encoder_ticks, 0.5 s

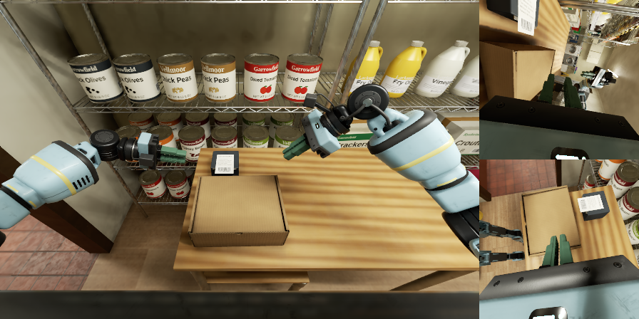R joints 67 39 -43 101 -90 85 -42, 481 -135 1098, 8 63 -78, 99 1 11, 5. L joints 66 48 -62 76 140 -60 3, 533 185 1037, 10 -95 -31, -2 -31 95, 20. Torso joints 511. Base. Head 0 44. Camera 103 0 1440, 72 0 -69, 0 -100 0
2810,2490,1559,3193,1027,3015,1565,5,2795,2591,1338,2916,3640,1360,2085,20,511,0,0,2048,2049,2548

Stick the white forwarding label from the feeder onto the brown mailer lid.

2849,2508,1564,3236,1030,3010,1588,8,2751,2585,1479,2970,3540,1336,2152,20,488,0,0,2048,2049,2548
